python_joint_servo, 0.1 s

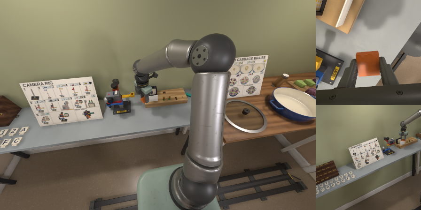R joints 16 30 41 104 -24 55 93, 521 133 181, 1 0 -100, -84 -54 -1, 37. Torso joints 534. Base. Camera 9 137 721, 64 -11 -76, -17 -99 0
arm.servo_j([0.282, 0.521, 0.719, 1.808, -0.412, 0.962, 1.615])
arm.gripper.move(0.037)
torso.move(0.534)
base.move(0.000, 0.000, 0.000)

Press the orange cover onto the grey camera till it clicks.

arm.servo_j([0.298, 0.476, 0.782, 1.776, -0.381, 1.044, 1.469])
arm.gripper.move(0.027)
